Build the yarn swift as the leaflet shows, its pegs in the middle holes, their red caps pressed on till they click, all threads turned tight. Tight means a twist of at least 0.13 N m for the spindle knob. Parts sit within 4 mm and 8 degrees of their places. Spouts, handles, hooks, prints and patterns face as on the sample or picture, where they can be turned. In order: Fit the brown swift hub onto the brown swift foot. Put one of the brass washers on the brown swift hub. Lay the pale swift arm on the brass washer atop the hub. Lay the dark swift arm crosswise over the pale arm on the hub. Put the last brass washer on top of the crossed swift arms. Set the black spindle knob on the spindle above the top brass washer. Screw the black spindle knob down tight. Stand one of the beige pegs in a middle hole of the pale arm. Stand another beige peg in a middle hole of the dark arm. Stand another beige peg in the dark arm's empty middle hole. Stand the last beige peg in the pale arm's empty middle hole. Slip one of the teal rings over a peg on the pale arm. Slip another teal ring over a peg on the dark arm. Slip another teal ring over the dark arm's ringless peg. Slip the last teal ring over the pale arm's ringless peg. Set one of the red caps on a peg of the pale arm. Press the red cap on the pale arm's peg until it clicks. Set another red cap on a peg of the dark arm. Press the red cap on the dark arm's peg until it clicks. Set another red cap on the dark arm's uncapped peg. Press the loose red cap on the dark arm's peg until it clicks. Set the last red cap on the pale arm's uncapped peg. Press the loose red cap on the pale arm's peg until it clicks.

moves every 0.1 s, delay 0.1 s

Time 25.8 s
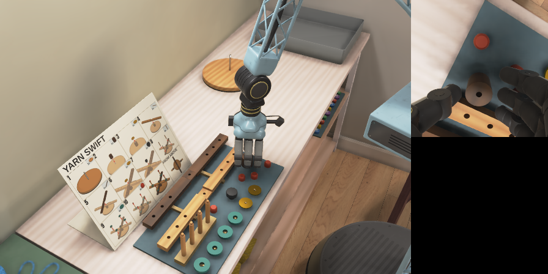C541 R535738506501600500493500400050t500463675i530535678m500536678r470535678e577561515

R500473500
R500480500
R500488500
R500495500
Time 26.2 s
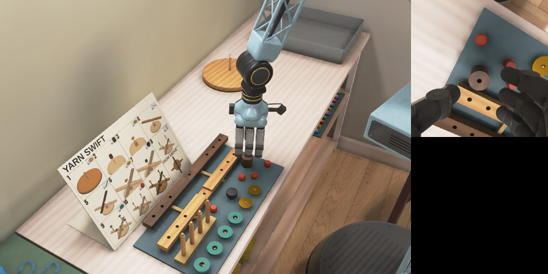C541 R535727506500600500493500400052t500462675i530536678m500537678r470536678e584553516

hold
hold
hold
R500505500
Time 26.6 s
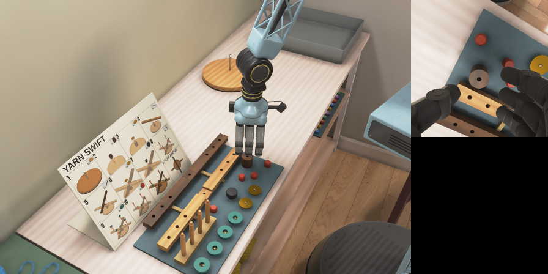C541 R535725506501600500493500400052t500462675i530536678m500537678r470536678e585552516

R500511500
R500520500
R500527500
R499526500
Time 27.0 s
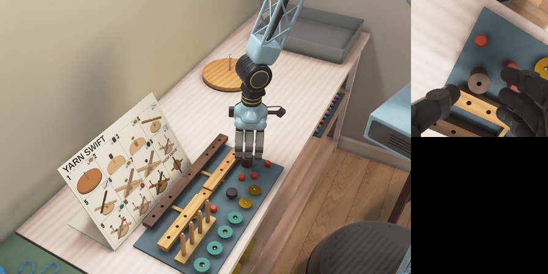C541 R536732506501600500492500400052t500462675i530536678m500537678r470536678e582556516

R500522500t500501500i500499500m500499500r500499500
R500516500t500504500i500495500m500495500r500495500
R501513500t500508500i500492500m500492500r500492500
R500507500t500511500i500489500m500489500r500489500
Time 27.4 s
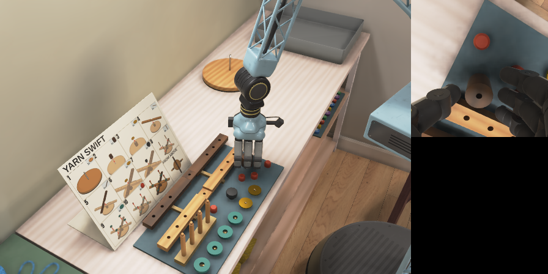C541 R535740506501600500493500400047t500463675i530533678m500534678r470533678e575562515

Rt500501500i500499500m500499500r500499500
Rt500505499i500497499m500497499r500497499
Rt500501500i500498500m500498500r500498500
Rt500504500i500496500m500496500r500496500
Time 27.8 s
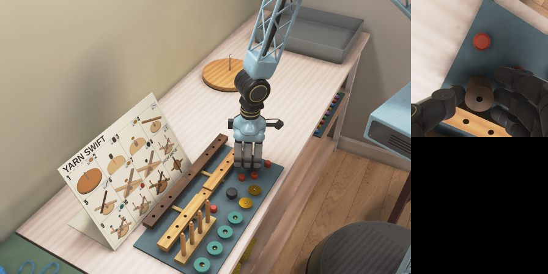C541 R535742506501600500493500400035t500470675i530528678m500528678r470528678e574564514

Rt500503501i500496501m500496501r500496501
Rt500497500i500504500m500503500r500504500
Rt500492500i500509500m500508500r500509500
R500499500t500487500i500512500m500512499r500512500
